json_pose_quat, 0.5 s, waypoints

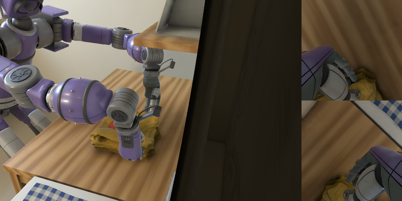R 680 -144 82, -14 80 -59, 14 -57 -81, 16, tips 15 31 124, 21 62 125, 4 62 125, -12 62 121. L 639 51 83, 19 -79 -59, 8 -58 81, 16, tips 15 -32 124, 21 -62 125, 4 -62 125, -13 -62 121. Base. Camera 933 -708 592, -32 81 -49, 92 38 3
{"right": {"position": [0.680, -0.144, 0.082], "rotation": [0.455, -0.885, -0.096, 0.027], "gripper": 0.016, "thumb": [0.015, 0.031, 0.124], "index": [0.021, 0.062, 0.125], "middle": [0.004, 0.062, 0.125], "ring": [-0.012, 0.062, 0.121]}, "left": {"position": [0.639, 0.051, 0.083], "rotation": [0.451, 0.887, 0.080, 0.065], "gripper": 0.016, "thumb": [0.015, -0.032, 0.124], "index": [0.021, -0.062, 0.125], "middle": [0.004, -0.062, 0.125], "ring": [-0.013, -0.062, 0.121]}, "base": [0.000, 0.000, 0.000]}

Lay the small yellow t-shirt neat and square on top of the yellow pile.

{"right": {"position": [0.680, -0.164, 0.087], "rotation": [0.455, -0.885, -0.101, 0.018], "thumb": [0.015, 0.032, 0.124], "index": [0.021, 0.063, 0.125], "ring": [-0.013, 0.062, 0.121]}, "left": {"position": [0.632, 0.071, 0.087], "rotation": [0.451, 0.886, 0.077, 0.073], "gripper": 0.015, "thumb": [0.015, -0.031, 0.125]}}
